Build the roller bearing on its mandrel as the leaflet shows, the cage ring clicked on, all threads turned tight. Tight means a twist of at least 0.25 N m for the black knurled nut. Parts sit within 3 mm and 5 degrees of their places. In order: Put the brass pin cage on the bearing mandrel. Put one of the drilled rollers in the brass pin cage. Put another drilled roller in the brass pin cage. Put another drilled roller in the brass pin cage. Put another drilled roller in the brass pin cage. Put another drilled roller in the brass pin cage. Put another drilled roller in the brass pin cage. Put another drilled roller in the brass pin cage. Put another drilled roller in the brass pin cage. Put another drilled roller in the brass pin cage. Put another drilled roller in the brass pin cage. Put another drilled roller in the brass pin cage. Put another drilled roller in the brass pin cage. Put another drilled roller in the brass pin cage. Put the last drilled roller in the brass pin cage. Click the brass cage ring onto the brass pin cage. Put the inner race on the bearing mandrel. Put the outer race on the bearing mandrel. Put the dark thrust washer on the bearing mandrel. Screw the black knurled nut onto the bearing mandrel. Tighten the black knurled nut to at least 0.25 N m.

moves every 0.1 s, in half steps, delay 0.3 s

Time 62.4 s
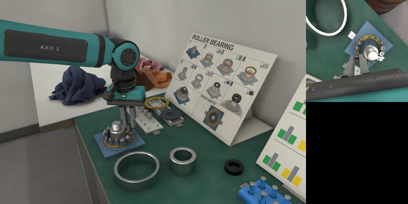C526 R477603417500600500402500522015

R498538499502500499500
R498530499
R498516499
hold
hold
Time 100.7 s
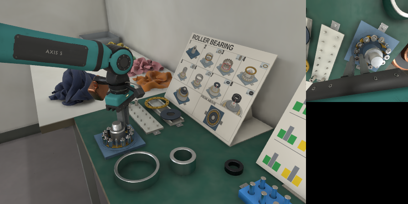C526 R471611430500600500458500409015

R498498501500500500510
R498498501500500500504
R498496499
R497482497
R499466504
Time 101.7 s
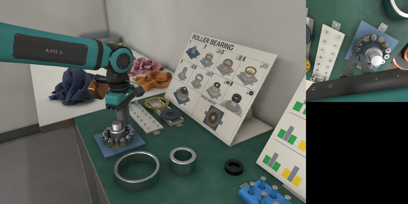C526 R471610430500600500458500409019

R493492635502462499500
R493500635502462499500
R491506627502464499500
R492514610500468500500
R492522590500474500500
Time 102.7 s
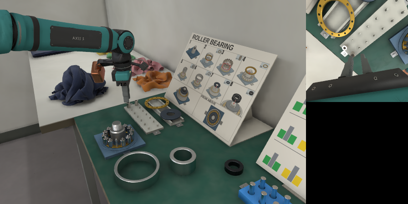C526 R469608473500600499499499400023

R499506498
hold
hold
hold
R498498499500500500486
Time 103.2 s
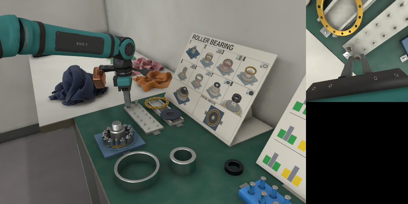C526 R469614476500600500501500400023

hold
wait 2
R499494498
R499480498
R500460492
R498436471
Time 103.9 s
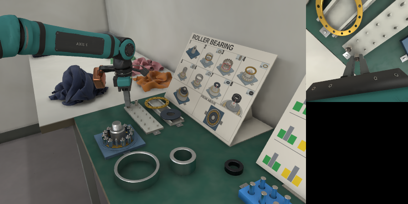C526 R469614476500600500501500400015

R497422445
R496424414
R496436391
R495452374
R493464369
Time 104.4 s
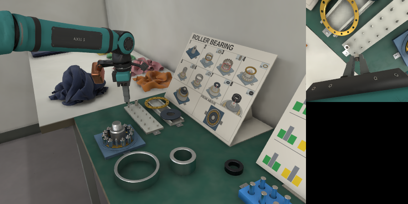C526 R469606473500600500501500400015

R492470365
R492472365
R494474362
R494476362
R494484362
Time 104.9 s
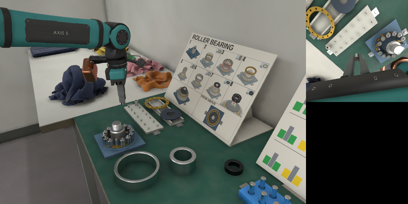C526 R468597449500600501502501400015

R493494367
R494516379
R494534400
R495548433
R497548461
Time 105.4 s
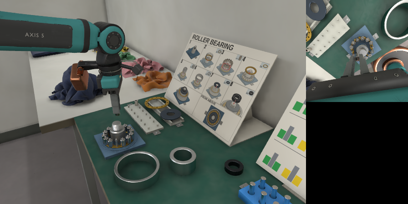C526 R467593422500600501502501400015

R497538482
R498524492
hold
hold
hold
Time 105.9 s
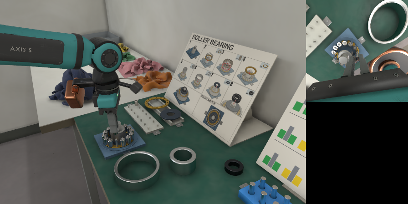C526 R466601408500600500501500400015

hold
R498510501
R499524502
R499538502
R498544501
R498540499
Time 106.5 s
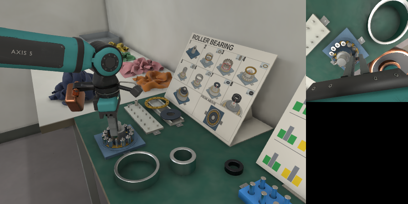C526 R466603408500600500501500400015

R498532499
R498518499
hold
hold
hold
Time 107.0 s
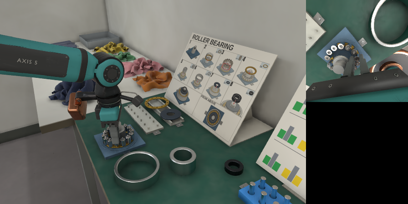C526 R466611408500600500501500400015

hold
R498500501500500500510
R498500501500500500504
hold
hold
R498494499
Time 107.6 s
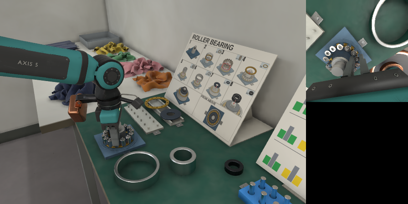C526 R466612408500600500501500400021

R498476499
R498454501
R500422506
R501402516
R505402540
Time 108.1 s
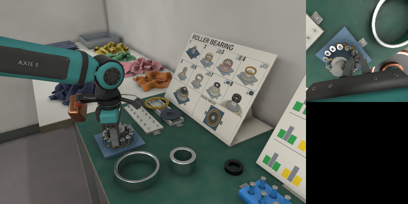C526 R466612408500600500501500400019

R508424564500500500504
R512460592
R516490614
R519512630
R518520636
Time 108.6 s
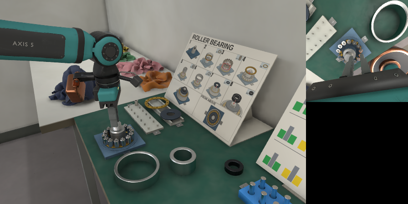C526 R467596413500600500501500400022

R519522638
R517522639
R517522639
R519524638
R519524638
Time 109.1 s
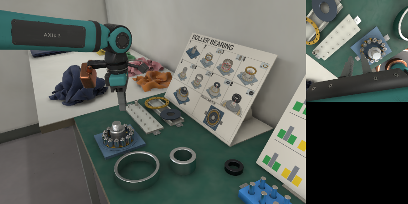C526 R471597438500600500501500400023

R518526634
R515530618
R512538599
R509548566
R505556540
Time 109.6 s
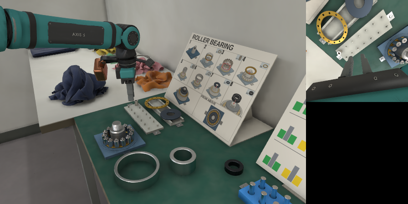C526 R475602466500600499501499400023

R503548518
R500536506
R499520502
R498508499
hold
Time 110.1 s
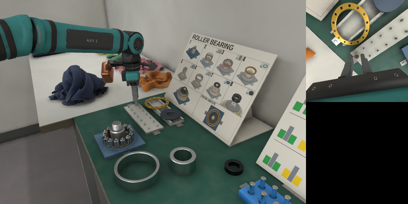C526 R477610479500600500501500400023

R499498498
hold
hold
R499498498500500500486
hold
hold
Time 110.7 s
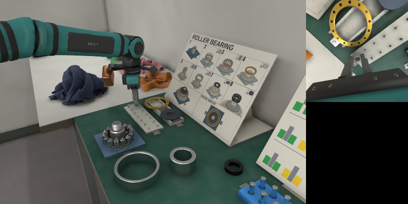C526 R477614480500600500501500400023

hold
R498488499
R497470497
R495452483
R490438457
R483438426
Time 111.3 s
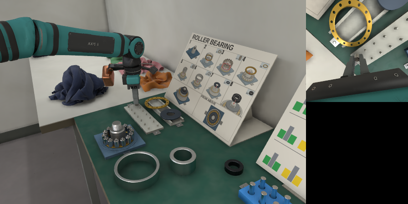C526 R477614480500600500501500400015

R477448398
R472460381
R470472373
R471478369
R469480370
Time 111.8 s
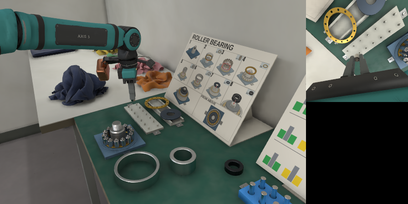C526 R475604471500600500501500400015

R469484371
R471490377
R476500396
R483512426
R489518455
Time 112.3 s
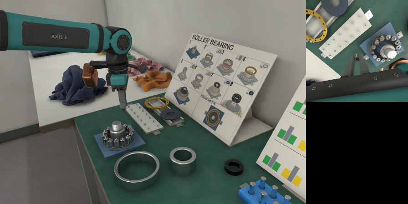C526 R469600443500600501502501400015

R492518479
hold
R497504497
hold
hold
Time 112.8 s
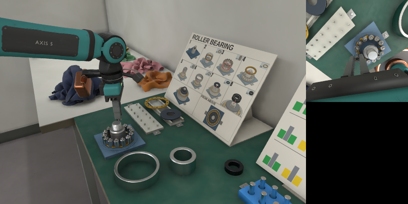C526 R466602431500600500501500400015

hold
R498508501
R498518501
R498528501
R498530501
R498534501
R498536499
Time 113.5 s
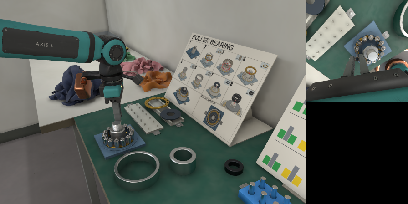C526 R466604431500600500501500400015

R498530499
R498520499
R498510499
hold
hold
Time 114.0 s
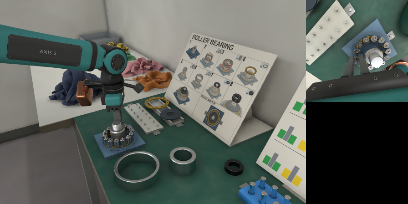C526 R466611431500600500501500400015

hold
R498500499500500500510
R498500499500500500504
hold
hold
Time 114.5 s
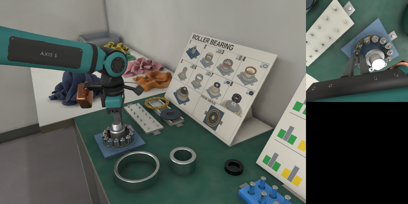C526 R466613431500600500501500400017

R500488500
R501474502
R505460511500504500500
R516454527500512500500
R531458551500522500500
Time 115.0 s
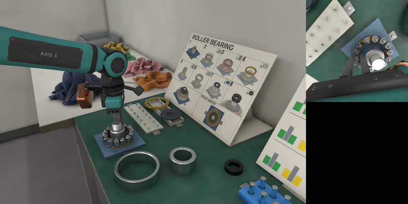C526 R466612431500600500501500400019

R549468577500530500500
R563478596500538500500
R570486605500542500500
R573490608500544500500
R571492609502544499500
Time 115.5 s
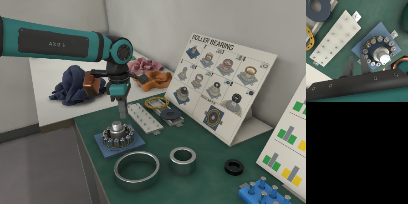C526 R472605439500600500489500401019

R571494611501544498540
R571498611501544498540
R570504607499544498540
R567514602500540500540
R555524582502534499540
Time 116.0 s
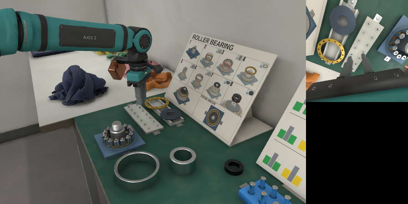C526 R486603461500600500460500408038

R537532558502522499530
R520530532501514498500
R506522515
R502514506
hold
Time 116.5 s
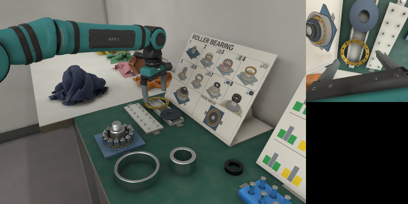C526 R498608478499600500439499421110

hold
hold
hold
R497512497501498502500
R498526494
R498532494
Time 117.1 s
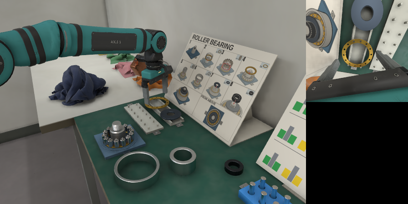C526 R499610480500600500438500422110

R499526496
R498514499
hold
hold
hold
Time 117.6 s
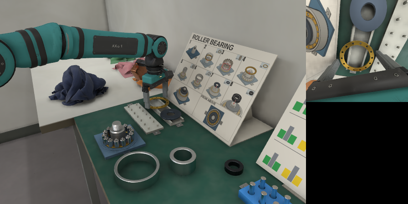C526 R499615479499600500438500421110

hold
R498498501500500500483
hold
hold
hold
R497488497
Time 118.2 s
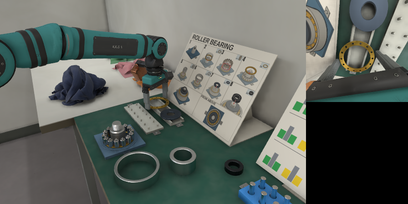C526 R499616479499600500438500421099

R496472493500500500491
R487454477
R472444448
R456442419
R442448394
R435454381
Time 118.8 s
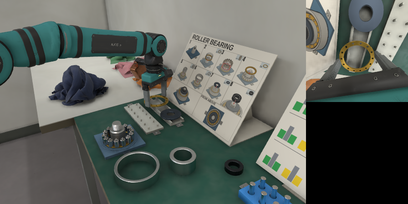C526 R498613478499600500438500421099

R431460374
R431464374
R428466373
R430468372
R429468370
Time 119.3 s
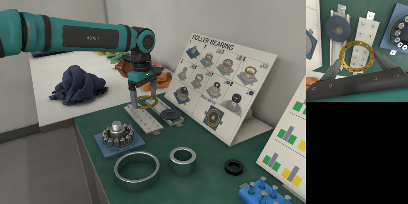C526 R486603456500600501438500421099

R431478374
R432492380
R444512400
R459528429
R477534457
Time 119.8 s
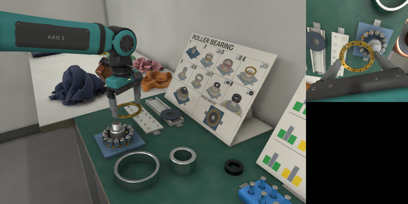C526 R473598431500600501438500421099

R488530481
hold
hold
R498500499
hold
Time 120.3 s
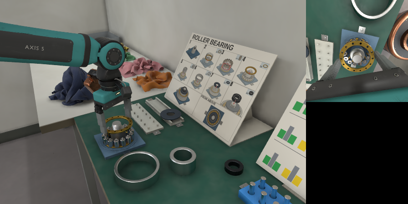C526 R466603419499600500438500421099

hold
R498510501499498498500
R498520501
R498526501
R498524501501500498500
R498518499
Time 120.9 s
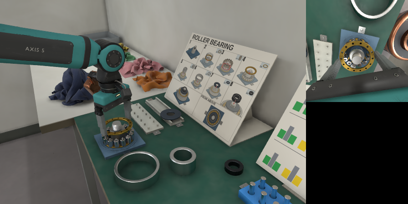C526 R466605419500600500439500421099

R498514499
hold
hold
hold
R498500499500500500510
